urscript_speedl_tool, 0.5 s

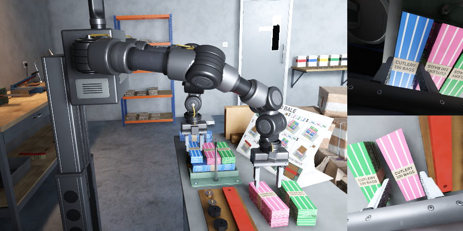R 299 482 846, 0 100 0, -100 0 0, 62. L 75 478 1169, 0 100 0, 100 0 6, 49. Base. Camera 583, -1 27 96, 100 3 0

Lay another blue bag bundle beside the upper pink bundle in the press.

speedl(in_tool([0.000, 0.000, 0.000, 0.00, 0.00, 0.00]), a=5) # right
rq_move(112) # right
speedl(in_tool([0.000, 0.000, 0.017, 0.00, 0.00, 0.00]), a=5) # left
rq_move(150) # left
set_base([0.000, 0.000, 0.000])
